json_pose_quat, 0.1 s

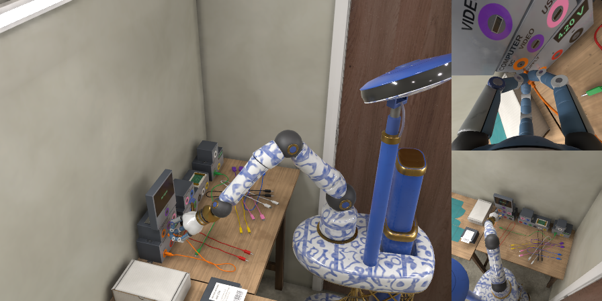R 673 202 970, 79 0 -62, -62 0 -79, 2, tips 0 -4 144, 11 4 145, -10 4 145. Base. Camera 140 1453 2189, 20 -82 -54, -98 -21 -4
{"arm": {"position": [0.673, 0.202, 0.970], "rotation": [0.309, -0.636, 0.635, -0.311], "gripper": 0.002, "thumb": [0.000, -0.004, 0.144], "index": [0.011, 0.004, 0.145], "middle": [-0.010, 0.004, 0.145]}, "base": [0.000, 0.000, 0.000]}

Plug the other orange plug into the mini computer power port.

{"arm": {"rotation": [0.312, -0.631, 0.636, -0.316], "gripper": 0.007, "thumb": [0.000, -0.002, 0.143], "index": [-0.015, -0.003, 0.129], "middle": [0.015, -0.002, 0.129]}}
